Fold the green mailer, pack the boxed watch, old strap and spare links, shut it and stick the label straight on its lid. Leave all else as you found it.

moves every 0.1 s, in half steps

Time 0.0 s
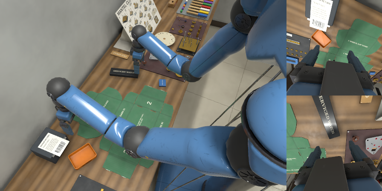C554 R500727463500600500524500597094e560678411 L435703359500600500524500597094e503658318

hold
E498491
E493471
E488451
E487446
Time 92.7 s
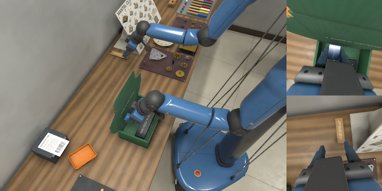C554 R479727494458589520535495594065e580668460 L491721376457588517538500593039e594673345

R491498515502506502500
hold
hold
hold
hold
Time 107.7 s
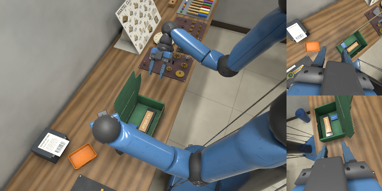C554 R519706429475576440410505544048e595669414 L471681348486582555594493534050e549670302

R461496574494494502500 L494530502509534501497
R460486549494494502497 L495528498509534501500
R459476517496494502500 L498528494509534501497
R459466478497494503497 L499526492509534501500
R460460456497496503500 L499526492511534500497
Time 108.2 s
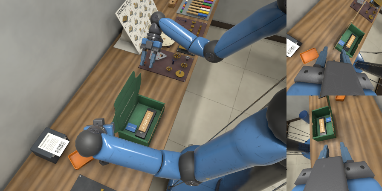C554 R509702440477572435408506539039e583662425 L470689348504577563600492504044e543667301

R476474467498498501497 L498526494511534500500
R494492490 L497528497509534501497
R501500502498500501500 L497528497507534501500
L498526496507532501500
L499514498505520502500
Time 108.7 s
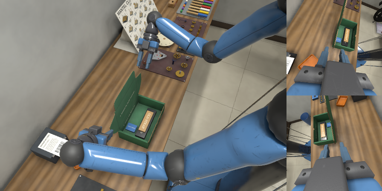C554 R505698435477571433407505538036e581662424 L469697346527571565594494467038e533663301

R501498497 L501504497
L501498497500500500500
L501498497500500500497
hold
hold
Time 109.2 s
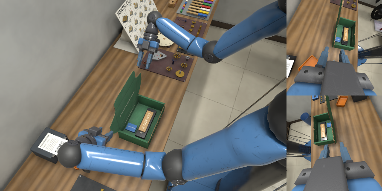C554 R505698434477571433407505538036e581662424 L469698346529570565593495464035e532662301

hold
R494522479 L508522520500498500500
R489544457500502500500 L519544540
R486552450500504500500 L523552547
R486546454 L522546543
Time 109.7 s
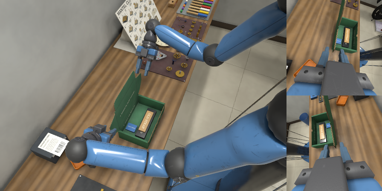C554 R503704428477571433408506538036e582664421 L472704352528570565593495465035e535664303

R490528471 L512528525
L503508507
hold
R500498500500500500464 L500500500500500500465
hold
hold
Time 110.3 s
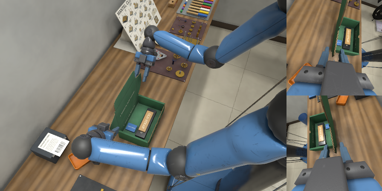C554 R501709423476571434408505539036e582664419 L474710357528570565593495465035e536664304

hold
hold
hold
hold
hold
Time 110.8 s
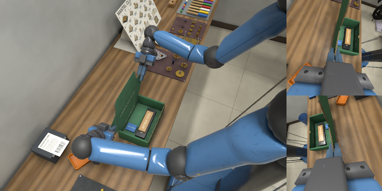C554 R501709423476571434408506539006e582664419 L474710357528570565593495465006e536664304

R502500499500502500500 L502498499500496500500
R506500498502516499500 L506498498500486500500
R511500495502530499500 L509498496498476501500
R514500492502534499500 L512498497498468501500
R514500492503536501500 L514498497498464501500
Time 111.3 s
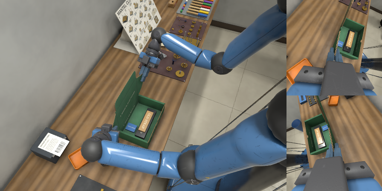C554 R503709422465571440417505555006e591668414 L475710356517571568598495481006e544668303

R511500491503536501500 L514498498498464501500
R510500492503536501500 L515498500499466503500
R511500489503534503500 L515500500500466504500
R512502487506534504500 L518502501500466506500
R511502485505534507500 L518502501501466508500
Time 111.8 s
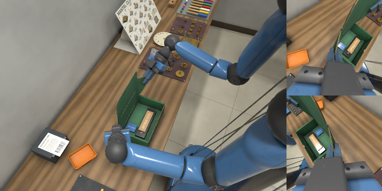C554 R506709420445572457440502580006e607673403 L479709355491571570599498515006e563673300

R511500485503534507500 L519500503503466507500
R511502485503534507500 L519502505503466507500
R511504485504534509500 L519502505504466509500
R510504483502534510500 L519504503506466508500
R510504483502534510500 L519504503506466508500
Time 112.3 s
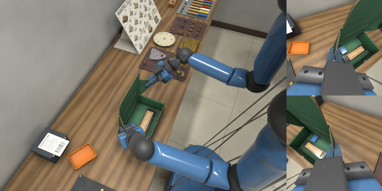C554 R509710416427567484474495597006e624673394 L485710356460566563586504550006e583673295

R510506483503532512500 L517504506506466510500
R509506485501532513500 L517506506508468510500
R508508484501532513500 L517506506508468510500
R508508484501532513500 L516508507508468510500
R508508484499530513500 L516506507510468509500
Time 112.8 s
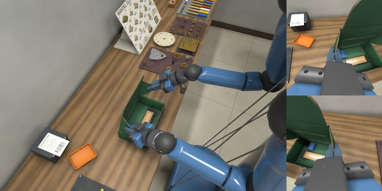C554 R512712412418557509507493600006e638671393 L489712357436557551565506575006e594671286

R507508484499528513500 L515506505510470509500
R505508485499528513500 L513506505510472509500
R505510485499526513500 L511508506510474509500
R504510488497524514500 L511508506512476508500
R504512488498522516500 L510508504512476508500
